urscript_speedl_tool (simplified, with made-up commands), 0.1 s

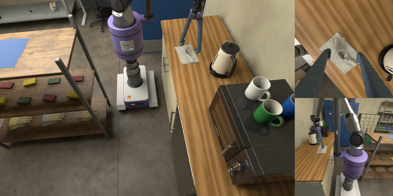R 292 954 1128, -1 100 0, 77 1 -64, 123. Camera 1933, -4 83 56, 100 5 0

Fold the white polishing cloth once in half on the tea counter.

speedl(in_tool([0.029, 0.017, 0.004, 0.01, 0.00, 1.22]), a=5)
rq_move(58)
